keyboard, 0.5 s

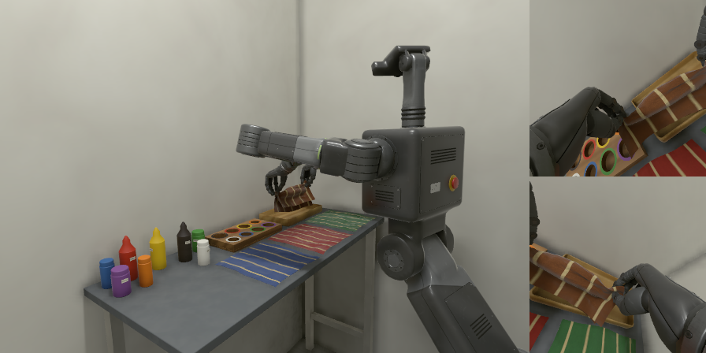R 195 286 1510, -17 98 8, -68 -17 72, 0, tips 18 50 120, 24 60 126, 4 56 124, -13 53 122, -28 55 109. L 48 286 1371, -6 98 17, 68 17 -71, 0, tips 17 -50 120, 26 -56 126, 4 -57 126, -13 -50 122, -27 -52 109. Base. Camera 448, 0 16 99, 100 3 0

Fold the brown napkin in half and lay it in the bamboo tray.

R> f2 w74 i1 q4 j2 L> d13 f2 w63 i1 q4 j2
